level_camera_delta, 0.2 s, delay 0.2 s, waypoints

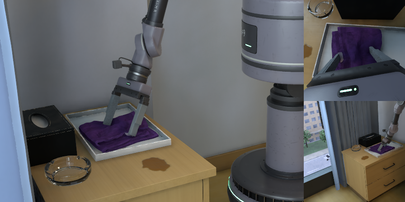R -125 574 1413, -37 86 -34, -68 0 74, 110. Camera 1136, -2 33 94, 100 5 0

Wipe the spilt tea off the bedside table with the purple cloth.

R500503500500499499488
